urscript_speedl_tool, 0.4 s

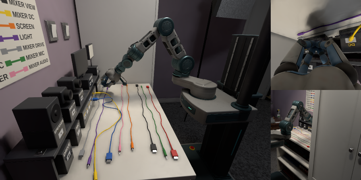R -215 360 928, -64 70 30, -75 -50 -43, 8, tips 0 -13 159, 10 0 158, 0 14 159, -10 0 158. Base. Camera 430, 0 40 92, 100 -1 0

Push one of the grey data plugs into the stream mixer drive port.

speedl(in_tool([0.042, -0.047, 0.068, 0.00, 0.00, 0.00]), a=5)
rq_move(255)
set_thumb([0.000, 0.000, 0.000])
set_index([0.000, 0.000, 0.000])
set_middle([0.000, 0.000, 0.000])
set_ring([0.000, 0.000, 0.000])
set_base([0.000, 0.000, 0.000])
